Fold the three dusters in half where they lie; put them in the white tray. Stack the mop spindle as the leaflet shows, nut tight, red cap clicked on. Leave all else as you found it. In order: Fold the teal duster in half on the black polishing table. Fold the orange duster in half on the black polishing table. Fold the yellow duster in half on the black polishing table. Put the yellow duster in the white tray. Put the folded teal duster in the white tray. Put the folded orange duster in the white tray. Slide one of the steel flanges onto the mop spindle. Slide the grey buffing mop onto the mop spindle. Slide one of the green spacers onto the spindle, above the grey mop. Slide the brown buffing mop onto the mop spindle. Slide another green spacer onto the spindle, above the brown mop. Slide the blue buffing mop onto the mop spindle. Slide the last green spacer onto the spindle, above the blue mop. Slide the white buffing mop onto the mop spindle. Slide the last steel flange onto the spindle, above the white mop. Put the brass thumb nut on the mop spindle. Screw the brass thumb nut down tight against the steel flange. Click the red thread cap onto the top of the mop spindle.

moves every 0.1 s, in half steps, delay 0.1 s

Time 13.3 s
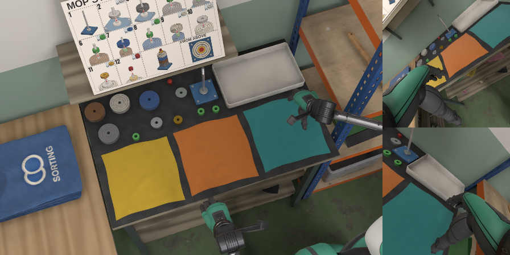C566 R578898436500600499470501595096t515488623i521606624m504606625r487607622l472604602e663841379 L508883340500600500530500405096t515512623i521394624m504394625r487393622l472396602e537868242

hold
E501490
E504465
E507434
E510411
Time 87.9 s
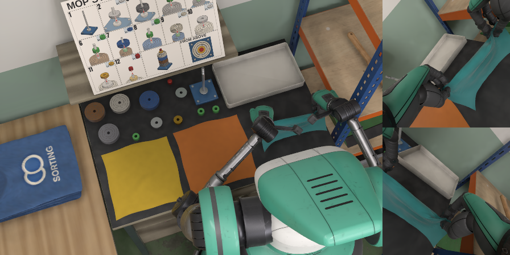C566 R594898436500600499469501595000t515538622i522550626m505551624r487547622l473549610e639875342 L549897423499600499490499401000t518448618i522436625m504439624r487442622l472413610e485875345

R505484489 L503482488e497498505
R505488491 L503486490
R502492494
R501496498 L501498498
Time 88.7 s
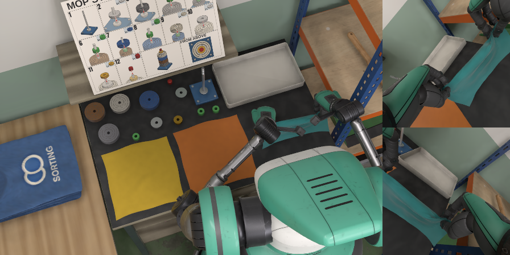C566 R595895434500600499469501595000t515538622i522550626m505551624r487547622l473549610e640875341 L549894420499600499490499401000t518448618i522436625m504439624r487442622l472413610e485875345

hold
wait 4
R500500500492500498500 L500500500493500496500
R501502498485500496500 L501502498487502494500
R501502498481500493500 L501502498483502493500e499490518
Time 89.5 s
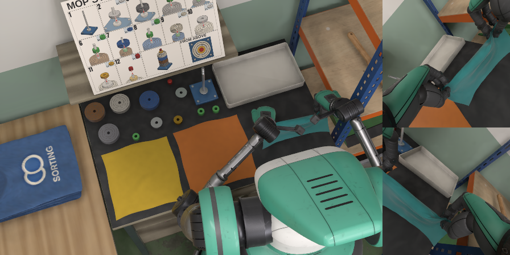C566 R595895433501600494469507595000t515538622i522550626m505551624r487547622l473549610e640874344 L550894420501600494489494401000t518448618i522436625m504439624r487442622l472413610e486875346

R501502498479500492500 L501502496479500492500e491484527
R501502498477500492500 L501502496475500491500
R499504496475500491500 L503502497475500491500e500486525
R499504496475500491500 L503502497473500491500e495484528
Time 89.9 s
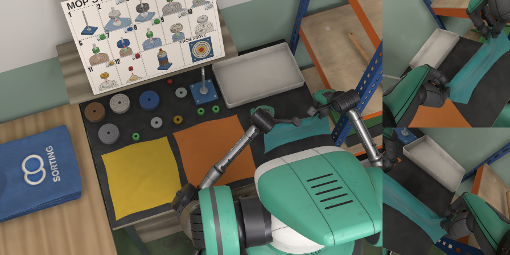C566 R595895432507597477470524592000t515538622i522550626m505551624r487547622l473549610e637873352 L550895419507597477488478403000t518448618i522436625m504439624r487442622l472413610e485872351

R501504496473500491500 L501502496473500491500i499521492
R501504496473500493500 L501504496473500491500e498488522
R499504496475500493500 L503504497475500491500i498521492e493484525
R499504498475500491500 L501504496477500492500m501507497r500501500
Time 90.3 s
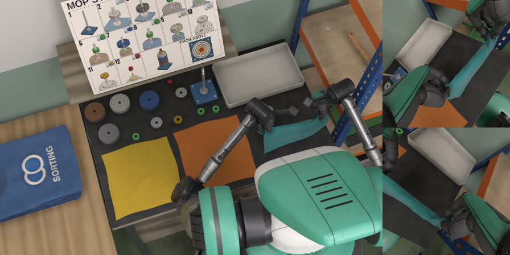C566 R595896430513590459472543586000t515538622i522550626m505551624r487547622l473549610e634871360 L551895417513590459486460409000t518448618i522437625m504439624r487442622l472413610e484869356

R501502498477500492500 L503502497477500492500e497486518
R501502496481500493500 L503502497481500493500
R501504498485500496500 L501502498485500494500e494488513
R501502498490500497500 L501500496491500495500m500507497
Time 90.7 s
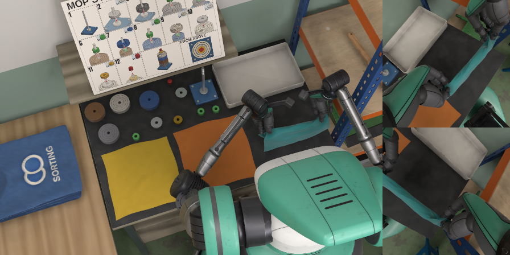C566 R595897429517583446475556579000t515538622i522550626m505551624r487547622l473549610e631869366 L551896416517583446484449416000t517448618i521437625m504440624r487442622l472413610e484867360

hold
hold
hold
L500500500
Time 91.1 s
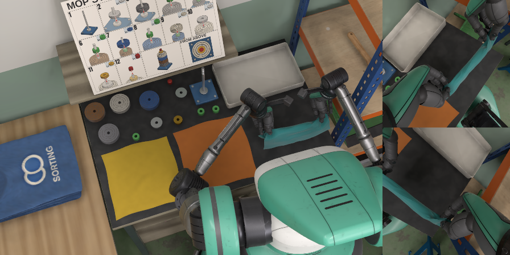C566 R595897429517582445475558578000t515538622i522550626m505551624r487547622l473549610e631868366 L551896416518582445484448416000t517448618i521437625m504440624r487442622l472413610e484866360

hold
R499506502 L499506502
R497512503502500501500 L499514502
R497518503 L499520504502500501500
